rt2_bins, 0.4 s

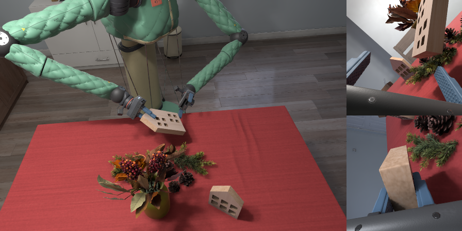R 494 -476 200, 90 17 -39, -28 -46 -84, 30. L 530 -268 132, 53 -81 25, -25 -43 -87, 110. Camera 1111 -955 1049, -48 49 -73, 75 66 -5

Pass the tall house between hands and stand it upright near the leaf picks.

0 94 64 148 98 150 118 255 136 138 128 128 128 128 0
